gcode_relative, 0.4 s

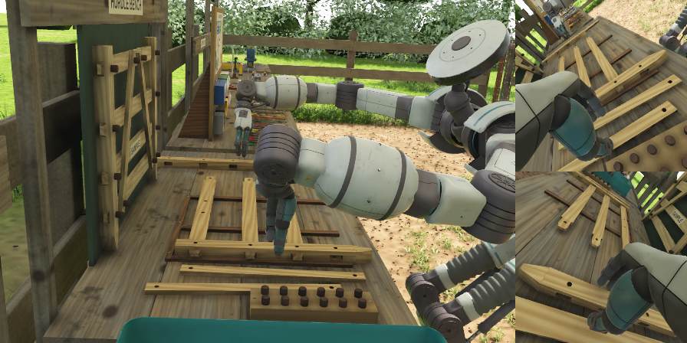R 826 -450 77, 0 2 -100, 16 99 2, 54, tips 22 21 153, 30 95 155, 6 95 154. L 747 545 136, 0 0 -100, 1 100 0, 42, tips 21 -27 153, 30 -90 154, 6 -89 154. Base. Camera 834 1540 588, -3 -96 -29, -100 2 5

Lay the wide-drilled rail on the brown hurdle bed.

T1 G91 G1 X1.8 Y-51.0 Z-18.0 A0.1 B0.0 C7.7 S53.9
T2 G91 G1 X0.0 Y0.0 Z0.0 A0.0 B0.0 C0.0 S42.6
